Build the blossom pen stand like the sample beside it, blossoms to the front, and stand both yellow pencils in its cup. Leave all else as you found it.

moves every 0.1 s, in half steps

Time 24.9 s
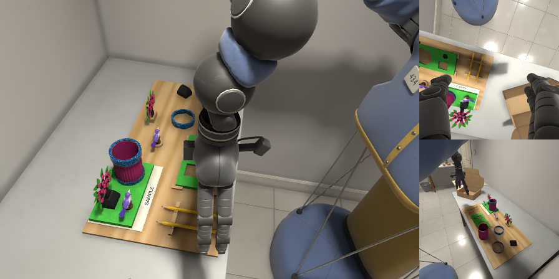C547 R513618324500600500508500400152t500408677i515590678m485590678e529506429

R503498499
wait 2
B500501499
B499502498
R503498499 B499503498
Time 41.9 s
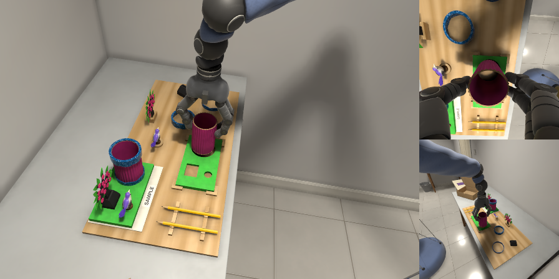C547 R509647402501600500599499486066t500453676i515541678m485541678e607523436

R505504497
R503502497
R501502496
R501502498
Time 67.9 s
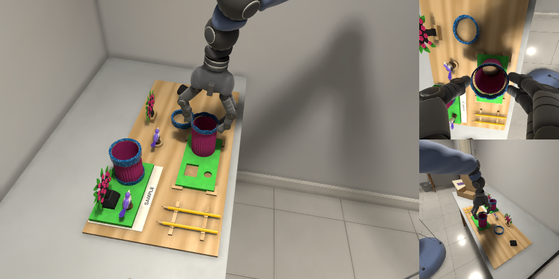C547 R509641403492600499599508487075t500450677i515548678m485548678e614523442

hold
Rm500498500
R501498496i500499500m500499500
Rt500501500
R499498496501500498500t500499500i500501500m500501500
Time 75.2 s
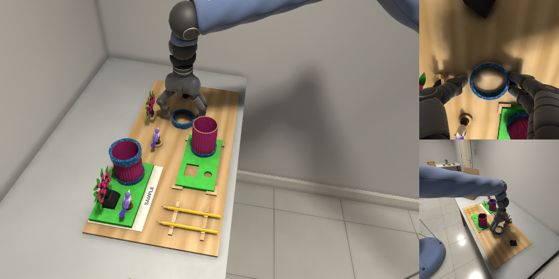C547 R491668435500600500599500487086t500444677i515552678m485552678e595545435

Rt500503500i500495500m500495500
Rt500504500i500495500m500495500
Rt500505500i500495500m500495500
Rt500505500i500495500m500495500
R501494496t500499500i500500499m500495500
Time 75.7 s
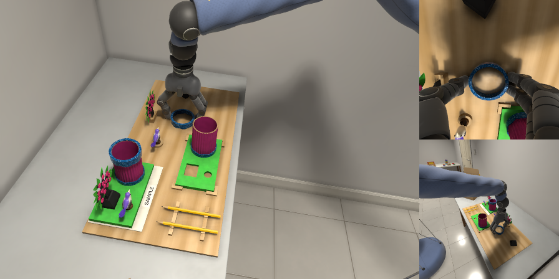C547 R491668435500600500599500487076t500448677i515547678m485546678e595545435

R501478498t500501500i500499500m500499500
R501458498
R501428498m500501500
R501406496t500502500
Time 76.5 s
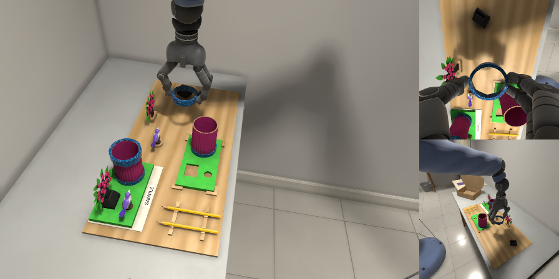C547 R494638429499600500599501487076t500448677i515547678m485546678e602525434

R556470403
R558486399
R552496410
R541500425
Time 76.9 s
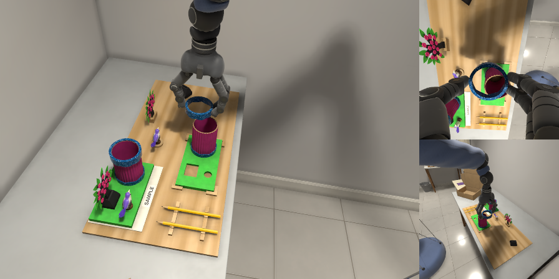C547 R506634409499600501599501487076t500448677i515547678m485546678e609521437

R526508452
R512514476
R504514489
R502508494
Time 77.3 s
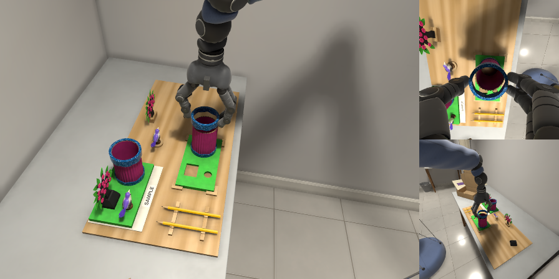C547 R509637403500600500599500487076t500448677i515547678m485546678e609522438

hold
Rt500502500
R501496496
Ri500498500
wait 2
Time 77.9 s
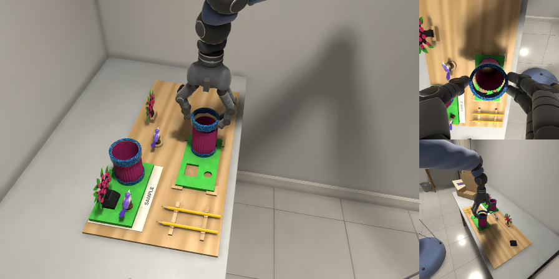C547 R509637402500600500599500487075t500448677i515546678m485546678e609522438

R503498497501500503500t500501500i500499500
R509500497504500508500t500501500i500501500m500501500
R513498498505500512500t500499500
R511500497503500511500
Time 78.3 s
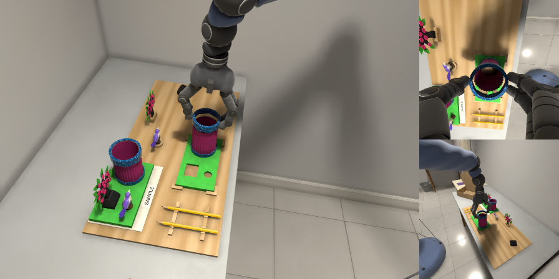C547 R511637402495600502599505487076t500448677i515547678m485547678e613522441

R505502497e512504510
R501506496501500503500
R499506496t500501500
R497504497
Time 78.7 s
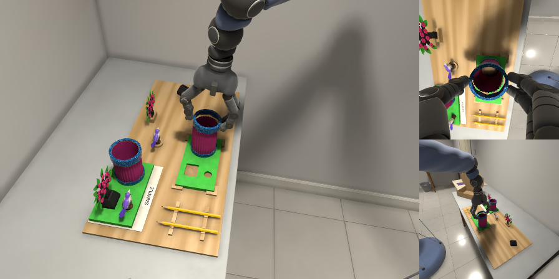C547 R511639402492600503599508487077t500447677i515547678m485547678e614523442

R494500500
R494498500498500499500
R494498498499500496500i500499500
R497500497501500492500
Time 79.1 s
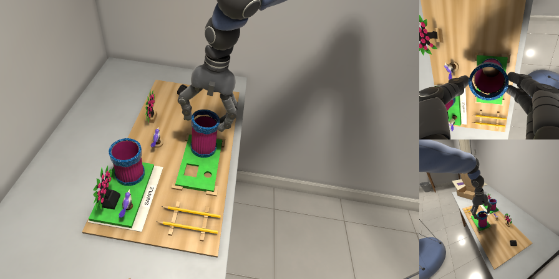C547 R510639403493600502599507486077t500447677i515547678m485547678e612523441

R497502497501500492500
R501504498498500493500t500502500
R503506499499500496500
R503508497499500496500m500499500
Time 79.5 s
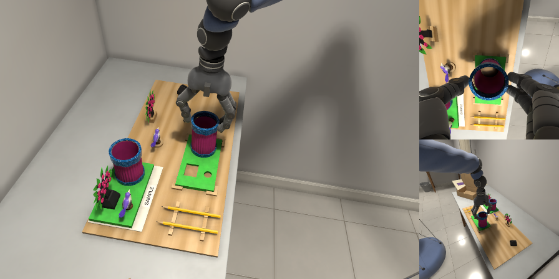C547 R509641403499600501599502486077t500448677i515547678m485547678e609524439

R503508497
R503508499501500498500
R503506499i500498500
R501504496
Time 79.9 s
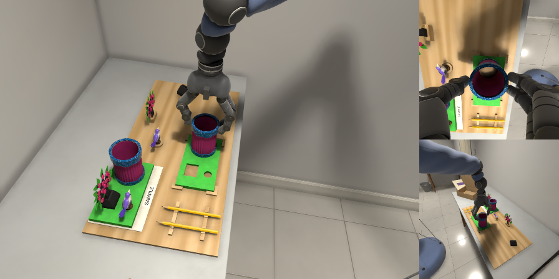C547 R510643403500600501599500486077t500448677i515547678m485547678e608525438

R501502496
hold
hold
hold
R501496498t500495500i500504500m500505500
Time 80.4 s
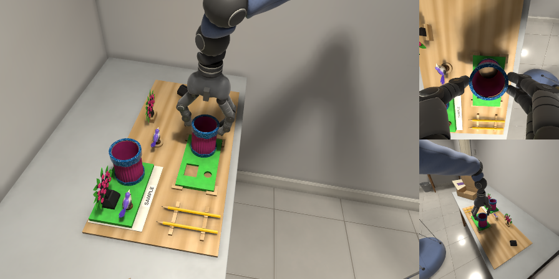C547 R510644402500600501599500486076t500448677i515547678m485547678e608525438

R501494498t500494500i500506500
hold
R501492498t500500499i500504500m500504500
R501478498t500502500
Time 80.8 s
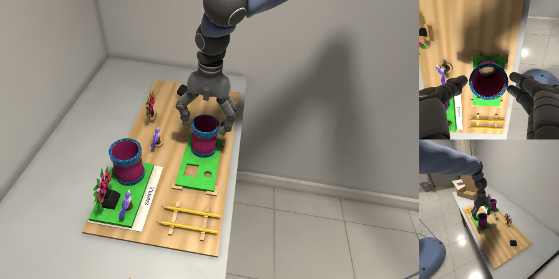C547 R510643403500600501599500486087t500443677i515552678m485552678e608525438

R500462500t500502500
R496448513500496500500
R489446534500488500500e507472492
R481474565500476500500e500486494
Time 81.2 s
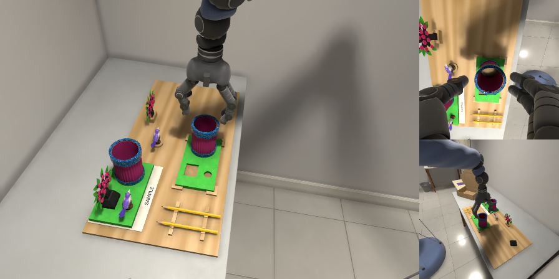C547 R509634406500600501600500490086t500445677i515553678m485554679e610520437

R473506592500464500500e492506498
R468524605500454500500e486516498
R468522605500450500500
R470520606502446501500
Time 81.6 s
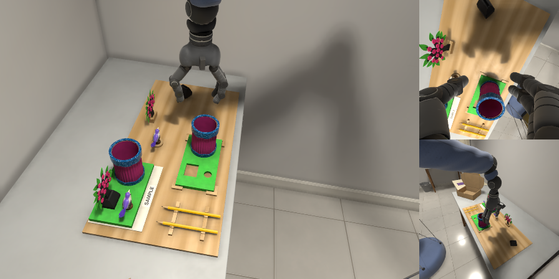C547 R502637428501600500598499522086t500445677i515553678m485554678e608521436

R469520603501444503500e473532493
R470522602501446503500e468544494
R470524608502446501500e461546485
R469522603502450501500e453558483
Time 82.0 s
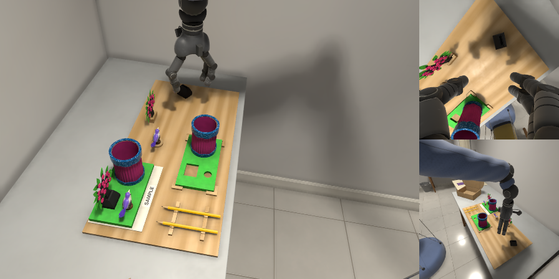C547 R495642451501600499581500559086t500445677i515553678m485554678e602527434

R472520594502458501500e450558478
R477518579502468501500e452550472
R480512563504476501500e457554476
R488514536504486501500e469552486
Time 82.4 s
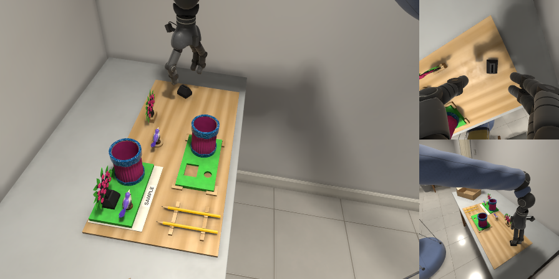C547 R490647470501600499563500578086t500445677i515553678m485554678e593537430

R497516516502494501500e479544493
R501510503
R502504501
hold
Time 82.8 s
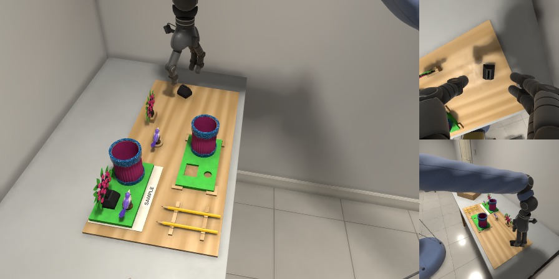C547 R489650472500600500561500580086t500445677i515553678m485554678e591541430

hold
hold
hold
hold
R501504496t500505500i500495500m500495500
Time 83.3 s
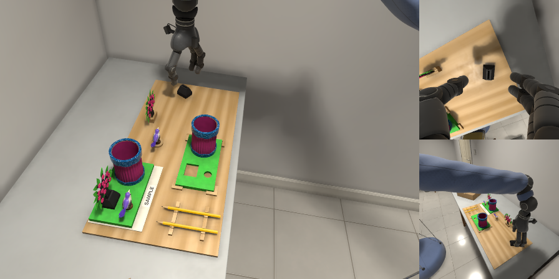C547 R489650472500600500561500579086t500445677i515553678m485554678e591542430

R501514496
R502522494t500505500
R503522497t500505500i500495500m500495500
R503522497t500505500i500495500m500495500
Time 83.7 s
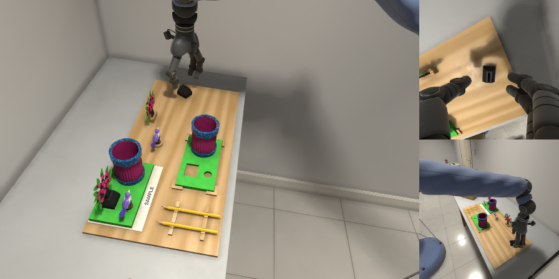C547 R489655472500600500561500579073t500452677i515547679m485547679e591544430

R503524497t500505500i500495500m500495500
R502526494t500505500i500495500m500495500
R501524496499500502500t500505500i500495500m500495500
R501522496t500505500i500495500m500495500
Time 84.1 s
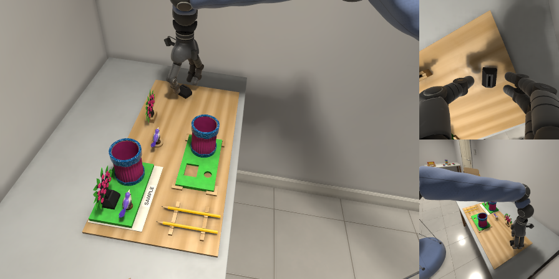C547 R489661472500600500561500579061t500458677i515541679m485542679e591548431

R503520497t500505500i500494500m500494500
R503520497t500505500i500494500m500494500
R503518499t500506500i500494500m500494500
R501514498t500506500i500494500m500494500
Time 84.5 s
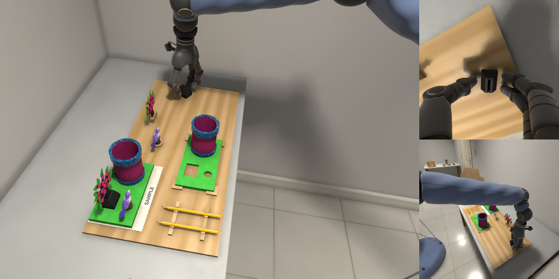C547 R489666472500600500561500579048t500464677i515534679m485535679e591550432

R501510496t500506500i500494500m500494500
Rt500506500i500494500m500494500e489526494
Rt500506500i500494500m500494500
Rt500506500i500494500m500494500
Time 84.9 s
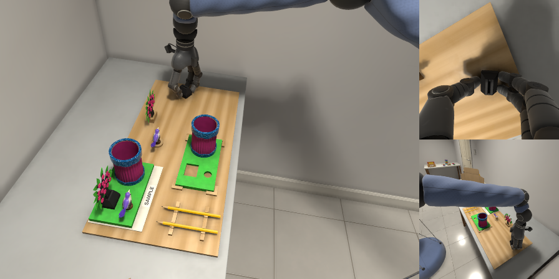C547 R489667472500600500561501579034t500471677i515528679m485528679e591553432

Rt500502500i500494500m500494500
Rt500503499i500497499m500497499
Rt500506498i500496498m500496498
Rt500508497i500496498m500496498
Rt500508497i500495498m500495498
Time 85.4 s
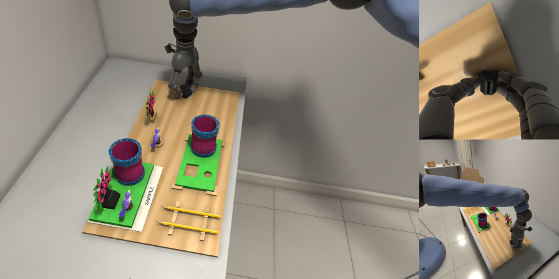C547 R489667472500600500561500579032t500472677i515526678m485526678e591553432

R503478497t500508498
R501460492500502500500e495500494
R496446465500512500500
R493446435500520500500
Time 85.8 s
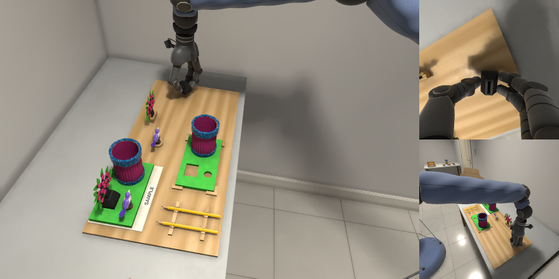C547 R489661469499600500564501577031t500473677i515526678m485527678e592549433

R488448406500526500500e497466489
R487452389501532498500
R488454381501536498500
R490454381500538500500
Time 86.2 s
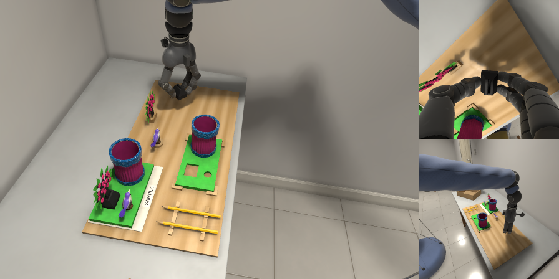C547 R486650447500600501580500561031t500473677i515526678m485527678e594541432

R499456384498540499500e494476486
R505454384498542499500e495456477
R512452382498542499500e498456480
R521452383498542499500e502454482
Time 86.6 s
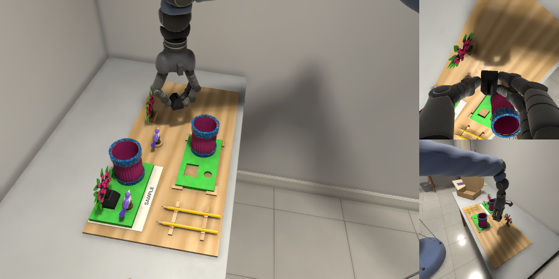C547 R486641422499600501594500534031t500473677i515526678m485527678e595531429

R528454385498542499500e507454485
R535454389498540499500e508448482
R542456388498538499500e507456483
R547462387498536499500e507476492
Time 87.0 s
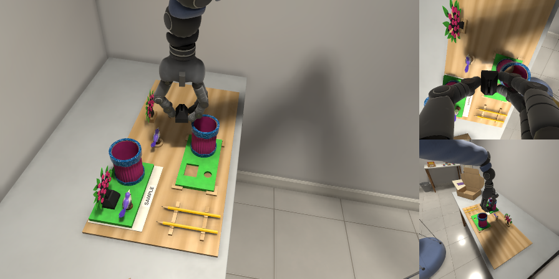C547 R494632398499600501600501504031t500473677i515526678m485527678e598519426

R544500394496530499500e497508501
R537546411496522499500
R525590443499512497500
R510612476
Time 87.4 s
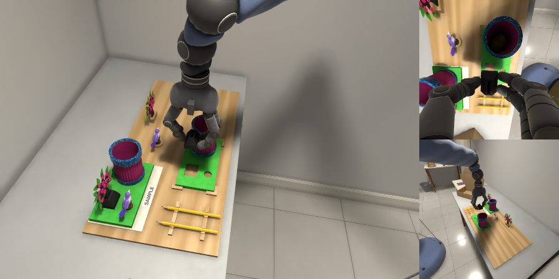C547 R501640380499600501599501487031t500473677i515526678m485527678e596524427

R502610492
R501586496e483556507
R503556497e490536505
R503530497
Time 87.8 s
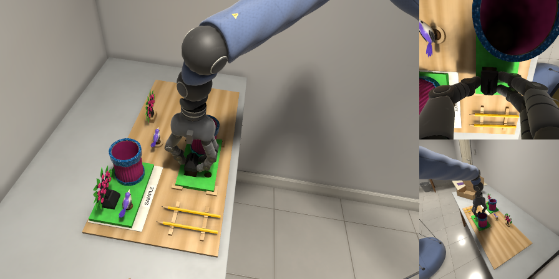C547 R501660379500600500599500487031t500473677i515526678m485527678e592535428

R503514497
R501508498
hold
hold
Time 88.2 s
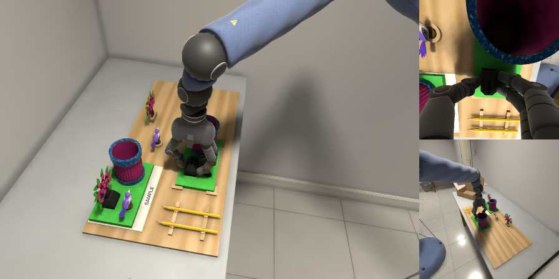C547 R501663379500600500599500487031t500473677i515526678m485527678e591537428

hold
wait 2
R501498498
R500500500500502500500
R500502500
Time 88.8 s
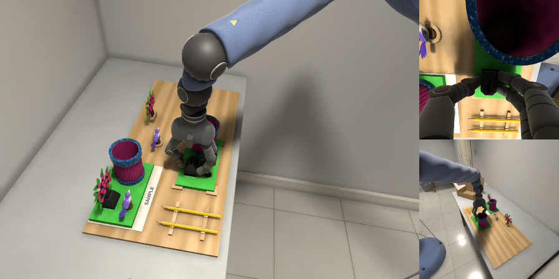C547 R501663380500600500599500486031t500473677i515526678m485527678e591537428

R502504501
R503504499
R501502498
R501502498
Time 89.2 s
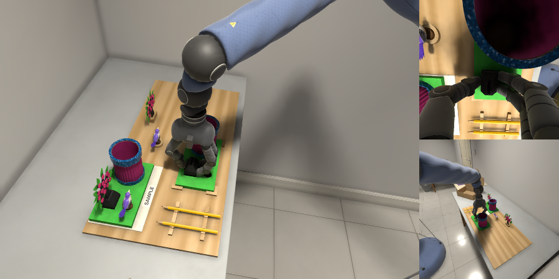C547 R501664380500600500599500486031t500473677i515526678m485527678e591538429

R501504498
R501504498
R501504496
R501502496
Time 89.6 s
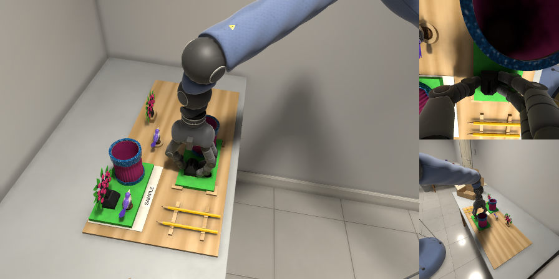C547 R501665380500600500599500486031t500473677i515526678m485527678e591539429

hold
R501498498
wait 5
R501496498t500503499i500497499m500497499
Rt500501500i500499500m500499500
R501494498t500499500i500501500m500501500
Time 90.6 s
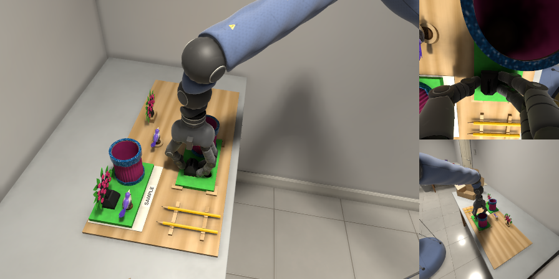C547 R501665380500600500599500486033t500472677i515527678m485527678e591539429

R501492496t500497500i500503500m500503500
R501478496t500496500i500504500m500504500
R501462498t500492500i500508500m500508500
R498436499t500493500i500507500
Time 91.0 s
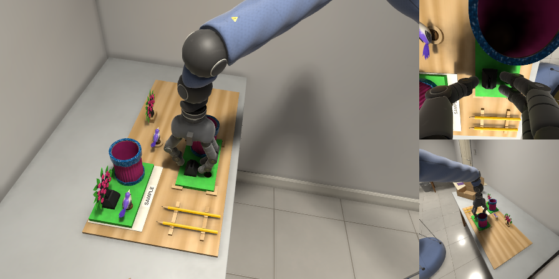C547 R501660380500600500599500486045t500465677i515533678m485533678e592537429

R487422500
R452436506
R415462515
R400486531e444508438
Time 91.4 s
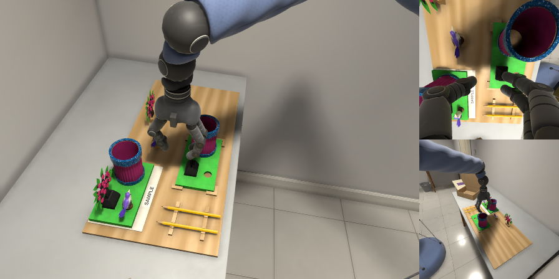C547 R489648383500600499599500486051t500462677i515536678m485536678e588532423

R405498547e447518443
R428500569501498503500e462520463
R449500587501498503500
R469500585
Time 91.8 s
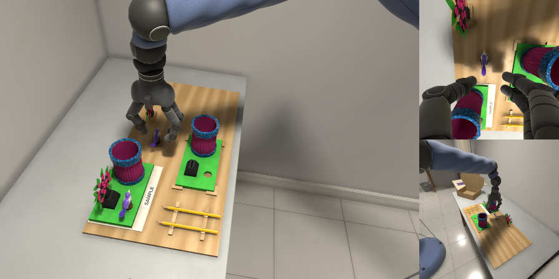C547 R474649398501600499599499487051t500462677i515536678m485536678e580534414

R480504569
R489508543
R496512520
R501508504
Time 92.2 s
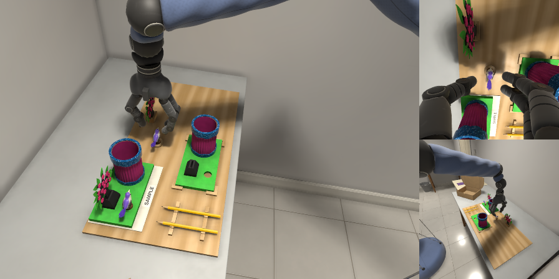C547 R472651407500600499599500487051t500462677i515536678m485536678e579537414

R502504501
hold
R501498498
hold
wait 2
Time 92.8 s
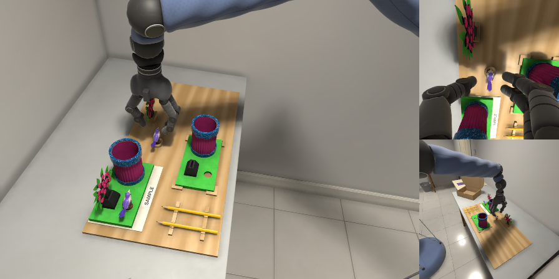C547 R472652407500600500599500487051t500462677i515536678m485536678e579537414

R501512496t500506500i500494500m500494500
R499526496
R501538496t500506500i500494500m500494500
R501538496t500506500i500494500m500494500
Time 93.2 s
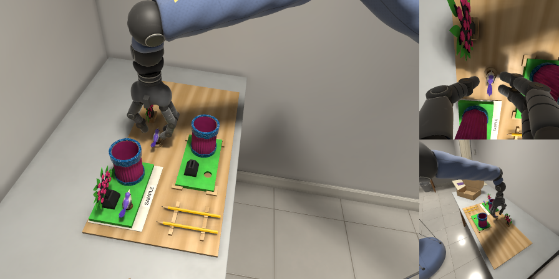C547 R471658407500600500599500487039t500469677i515530678m485530678e578541414

R501530496t500506500i500494500m500494500
R501522496502500501500t500506500i500494500m500494500
R503512497t500506500i500494500m500494500
Rt500506500i500494500m500494500
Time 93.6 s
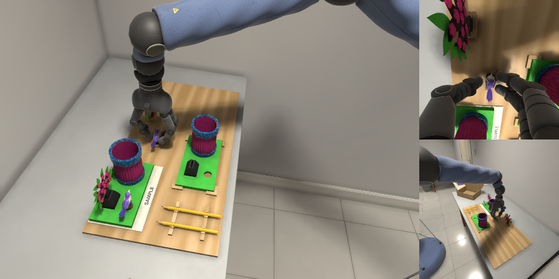C547 R472663406500600500599500487023t500477677i515523678m485523678e577544414

R501496498500500500500t500506500i500494500m500494500
Rt500506500i500494500m500494500
Rt500506500i500494500m500494500
Rt500503500i500498500m500494500
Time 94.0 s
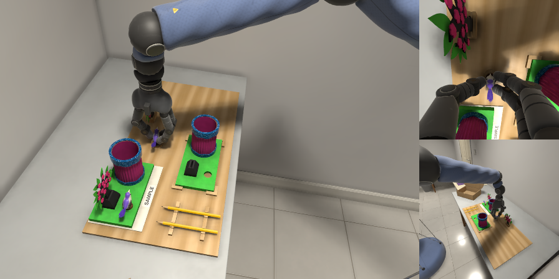C547 R471663406500600500599500487012t500482677i515517679m485517679e577544414

Rt500503499i500498499m500498499
Rt500504498i500497498m500498498
hold
hold
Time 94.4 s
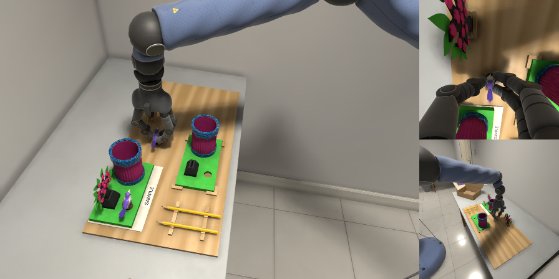C547 R471663406500600500599500487011t500483677i515517678m485517678e577544414

hold
R501494498
R501480498
R502462494
R510444482
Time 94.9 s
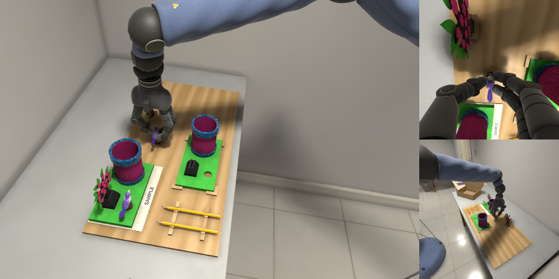C547 R471659406500600500599500487011t500483677i515517678m485516678e578542414

R519436466
R535450438
R549474413e515474507
R563484407
